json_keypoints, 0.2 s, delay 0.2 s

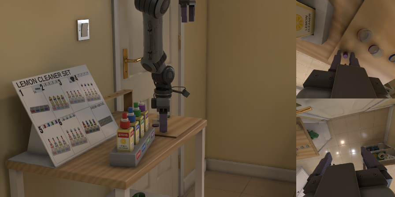R 348 -394 410, 0 0 -100, 0 -100 0, 94. L 200 275 27, 0 0 -100, 39 -92 0, 29. Base. Camera -477 1834 505, 42 -88 -21, -90 -43 -1
{"right": {"points": [348.5, -394.0, 529.8, 348.5, -337.1, 409.8, 348.4, -451.1, 409.9]}, "left": {"points": [199.6, 274.9, 146.7, 208.9, 252.4, 26.7, 190.2, 297.2, 26.7]}, "base": [0.0, 0.0, 0.000]}

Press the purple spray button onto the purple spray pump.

{"right": {"points": [348.4, -394.0, 529.8, 348.5, -337.0, 409.8, 348.4, -451.0, 409.8]}, "left": {"points": [199.5, 274.7, 144.0, 203.4, 265.4, 24.0, 195.6, 283.9, 24.0]}, "base": [-0.1, 0.2, 0.000]}
